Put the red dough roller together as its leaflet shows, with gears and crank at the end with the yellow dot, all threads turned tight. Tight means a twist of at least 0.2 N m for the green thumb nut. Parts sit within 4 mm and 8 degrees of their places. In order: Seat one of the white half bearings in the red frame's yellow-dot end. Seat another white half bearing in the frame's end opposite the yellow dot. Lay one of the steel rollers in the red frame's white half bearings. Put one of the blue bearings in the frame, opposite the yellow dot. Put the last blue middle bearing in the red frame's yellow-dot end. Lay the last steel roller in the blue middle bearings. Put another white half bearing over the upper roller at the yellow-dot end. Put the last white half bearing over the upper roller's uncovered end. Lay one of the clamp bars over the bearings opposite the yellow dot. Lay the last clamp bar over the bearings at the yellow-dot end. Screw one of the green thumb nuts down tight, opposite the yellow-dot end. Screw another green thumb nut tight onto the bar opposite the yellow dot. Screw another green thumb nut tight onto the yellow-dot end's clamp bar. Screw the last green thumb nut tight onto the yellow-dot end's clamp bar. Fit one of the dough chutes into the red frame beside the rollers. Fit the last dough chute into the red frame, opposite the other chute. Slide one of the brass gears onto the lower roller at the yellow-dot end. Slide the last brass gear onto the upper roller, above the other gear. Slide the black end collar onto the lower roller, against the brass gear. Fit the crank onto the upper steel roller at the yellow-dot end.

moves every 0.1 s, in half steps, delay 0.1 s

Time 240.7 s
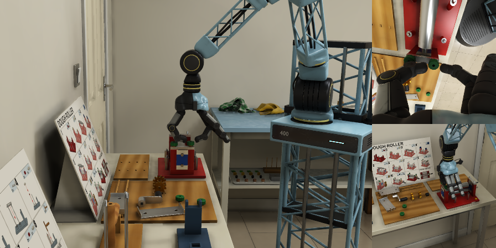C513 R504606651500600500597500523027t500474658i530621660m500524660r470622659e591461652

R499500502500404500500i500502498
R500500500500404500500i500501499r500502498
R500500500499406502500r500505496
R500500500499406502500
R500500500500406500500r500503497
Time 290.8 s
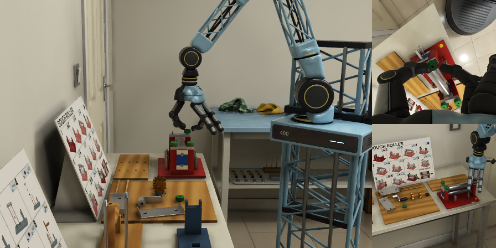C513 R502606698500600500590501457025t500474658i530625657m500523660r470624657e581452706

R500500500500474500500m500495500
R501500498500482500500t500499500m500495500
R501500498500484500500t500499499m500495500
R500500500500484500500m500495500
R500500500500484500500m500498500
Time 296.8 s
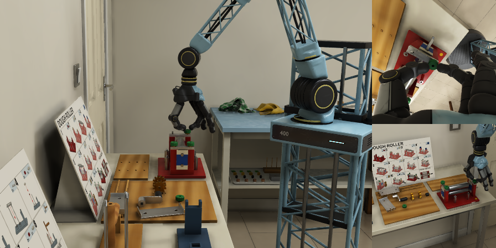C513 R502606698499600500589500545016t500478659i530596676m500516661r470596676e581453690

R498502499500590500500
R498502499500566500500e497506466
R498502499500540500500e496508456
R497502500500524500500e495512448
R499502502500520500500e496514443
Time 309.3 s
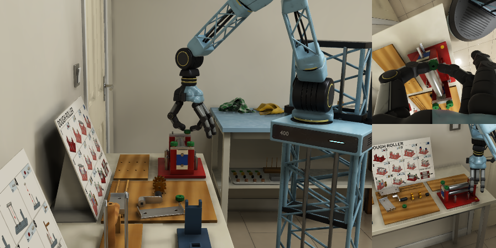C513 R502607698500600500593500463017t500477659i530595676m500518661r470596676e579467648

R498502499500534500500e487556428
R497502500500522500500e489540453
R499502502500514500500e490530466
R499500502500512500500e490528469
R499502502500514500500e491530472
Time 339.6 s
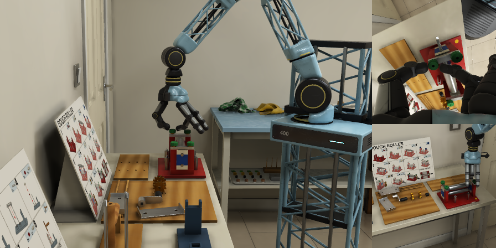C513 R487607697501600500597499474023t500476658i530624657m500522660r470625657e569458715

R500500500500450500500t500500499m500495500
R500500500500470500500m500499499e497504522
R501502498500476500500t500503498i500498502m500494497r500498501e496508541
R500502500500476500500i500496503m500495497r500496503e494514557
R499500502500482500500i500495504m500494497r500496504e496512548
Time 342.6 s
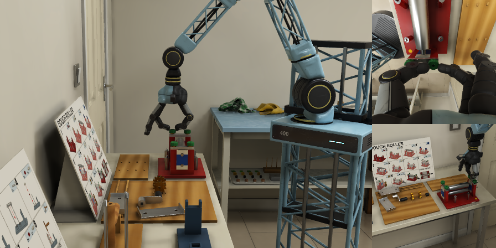C513 R486606697500600500400500502018t500478658i530595676m500519661r470595676e570457699

R500500497500592500500
R500500497500592500500
R500500497501592498500
R500500497501592498500
R497500498500592500500
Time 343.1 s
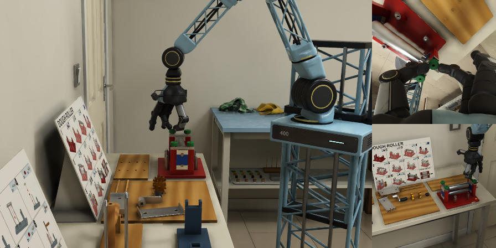C513 R487607698500600500443500582018t500478658i530595676m500519661r470595677e570457692

R497500498500594500500
R497500498500594500500
R497500498502594501500e500502476
R497500498502596501500
R497500498500596500500
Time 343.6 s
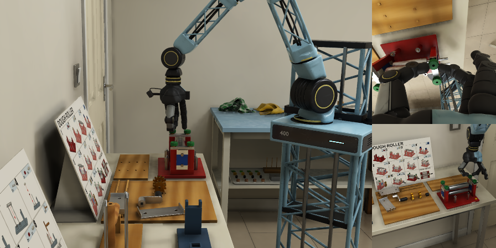C513 R487607697500600500525500597018t500478658i530595676m500519661r470595677e570458685

R496500499500596500500
R496500499500596500500
R496500499500596500500
R497500500500596500500
R497500500501580498500
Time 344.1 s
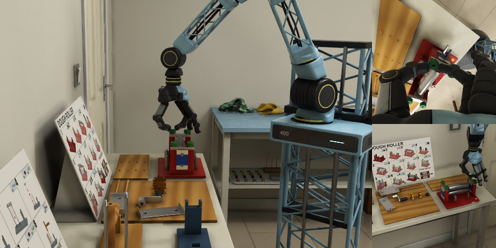C513 R487607697500600500591500542018t500478658i530595676m500519661r470595677e570460676

R497500500501558498500
R497500500500546500500
R497500500502544501500
R498500503502544501500
R499502502500542500500t500505497m500491496e496518453
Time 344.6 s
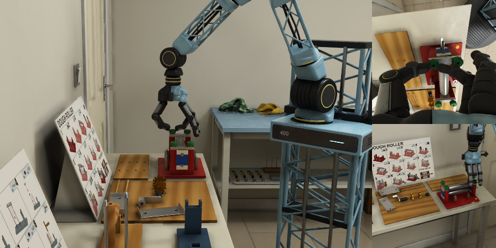C513 R487607697500600500600500490018t500478658i530595676m500519661r470595677e570462669

R498502503500538500500t500501499m500498499e492536421
R499502502501534498500t500499500m500501500e490552395
R499502502500532500500e488562387
R497500500500522500500t500498500m500501500e491550418
Rt500498500m500502500
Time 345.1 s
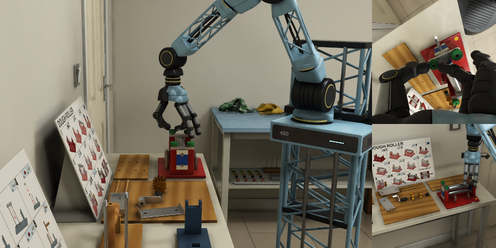C513 R487606697500600500588499453019t500478658i530595676m500520661r470595677e568472649

Rt500496500i500509496m500504500r500509496
Rt500497500i500514493r500516491
Rt500498500i500520488r500520488
R500500500500498500500i500518488m500501499r500518487
R502500501500480500500i500514490r500514490e499510484
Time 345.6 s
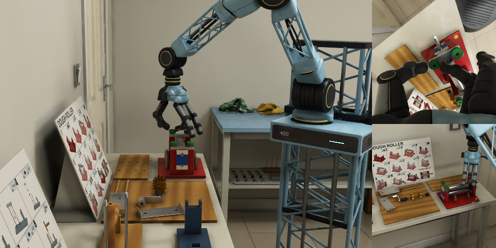C513 R486606697500600500586499450026t500474658i530608669m500524661r470609669e568475644

R502502501500456500500i500509493r500509493
R501502498500430500500i500505496r500505496e505476535
R500500503500412500500t500501500i500503497
R500498503499404502500r500501499
R500498497499400502500r500501499
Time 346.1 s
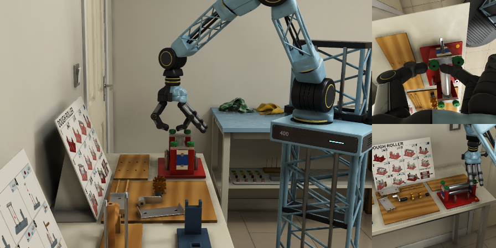C513 R487607698501600500600499494027t500474658i530624658m500524660r470624658e568471649

R500498500500398500500
R499498502500398500500r500502498
R500500500500400500500
R500500500499402502500
R500500500499402502500
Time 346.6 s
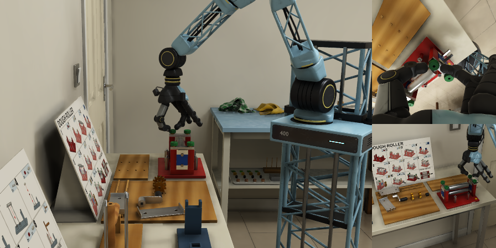C513 R486607697501600500564499577026t500474658i530624657m500524660r470623659e570464664

R500498500500402500500
R500498500500402500500
R500500500500404500500
R500500500498404499500
R500498500498404499500
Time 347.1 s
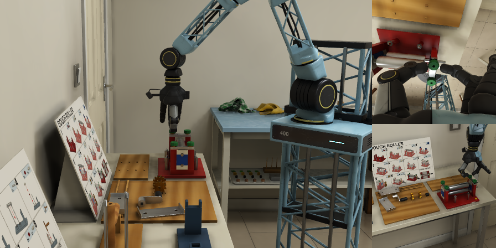C513 R486607697500600500488500599026t500474658i530624657m500524660r470623659e570460675

R500498500499406502500
R501498498499406502500
R501500498500406500500
R500500500500406500500
R500500500498406499500
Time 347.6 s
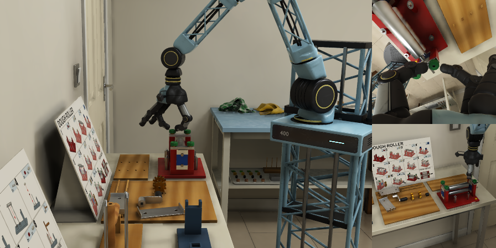C513 R486607697500600500412500547026t500474658i530624657m500524660r470623659e570458684

R500500500498406499500
R500500500500406500500
R500500500500406500500
R503498500500406500500
R500500500500406500500
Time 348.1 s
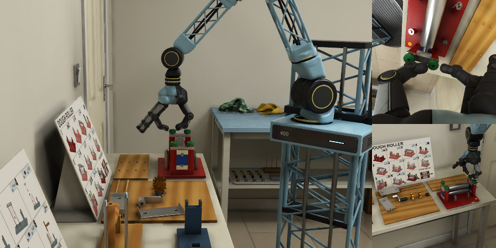C513 R486607697500600500404500471026t500474658i530624657m500524660r470623659e570458692

R500500500500406500500
R500500500498406499500
R502500501498406499500
R502500501500406500500
R503500500500406500500
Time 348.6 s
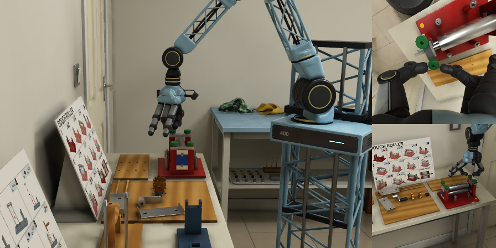C513 R486607697500600500460500408026t500474658i530624657m500524660r470623659e570457698

R501500498500406500500
R500500500500406500500
R500500500500406500500
R502500501498406499500
R502502501498406499500
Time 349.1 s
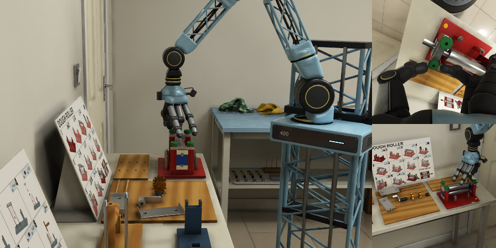C513 R487607697500600501545500411026t500474658i530624657m500524660r470623659e570457705

R500502500500406500500t500503500m500497500r500502498
R500500500499406502500t500505500m500495500
R500500500499408502500
R502500501500432500500t500504500m500495500
R501500498500460500500t500498500m500495500
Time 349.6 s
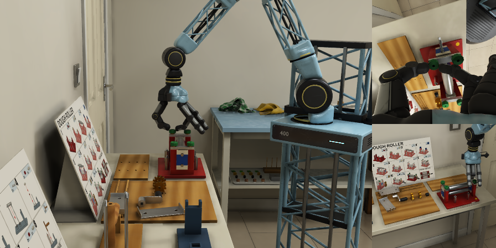C513 R487607697500600500599500485019t500478658i530624657m500520660r470622659e569458712

R501500498500476500500m500495500
R500500500500478500500t500502498i500498502m500496498r500501499
R500502500500478500500i500496504m500496497r500500499e494504533
R499500502500484500500t500505498i500495504m500495497r500499501
Rt500505498i500493505m500493497r500499500
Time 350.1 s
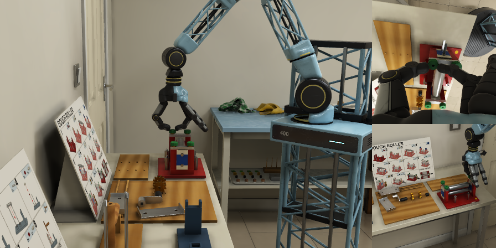C513 R487607697500600500599500514017t500477658i530623658m500517660r470621661e569458716

Ri500494504r500500499e499504509
Rt500506497i500495504m500492496r500499500
Rm500491496r500494504
Rt500507497i500496503m500490495r500495504
R500500500500516500500i500496503r500495504e497502508
